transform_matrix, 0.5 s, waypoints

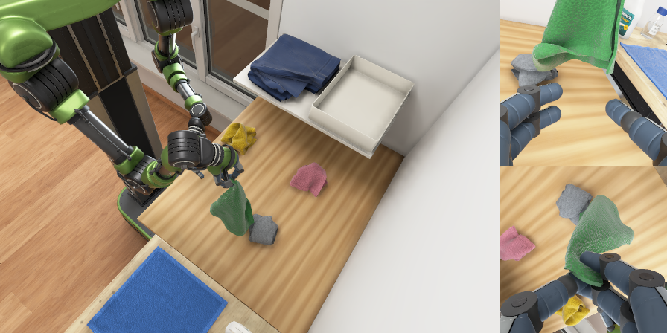R 567 -32 407, 13 16 -98, -48 -85 -21, 0, tips 0 1 142, 12 5 148, -12 -5 144. L 408 18 204, 86 -36 -36, -30 -93 23, 39, tips 0 29 146, 12 -27 147, -12 -28 146. Base. Camera 870 -376 1241, -30 43 -85, 77 64 5
right matrix: 0.867 -0.479 0.134 0.567 -0.496 -0.853 0.164 -0.032 0.036 -0.209 -0.977 0.407; gripper: 0.000; thumb: 0.000 0.001 0.142; index: 0.012 0.005 0.148; middle: -0.012 -0.005 0.144
left matrix: 0.419 -0.296 0.858 0.408 0.087 -0.928 -0.363 0.018 0.904 0.227 -0.363 0.204; gripper: 0.039; thumb: 0.000 0.029 0.146; index: 0.012 -0.027 0.147; middle: -0.012 -0.028 0.146
base: 0.000 0.000 0.000

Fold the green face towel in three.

right matrix: 0.869 -0.475 0.142 0.567 -0.494 -0.854 0.165 -0.033 0.043 -0.213 -0.976 0.407; thumb: 0.000 0.024 0.126; index: 0.012 -0.021 0.132; middle: -0.012 -0.023 0.132
left matrix: 0.240 -0.366 0.899 0.410 -0.094 -0.931 -0.353 -0.021 0.966 0.000 -0.258 0.211
base: -0.001 0.000 0.000
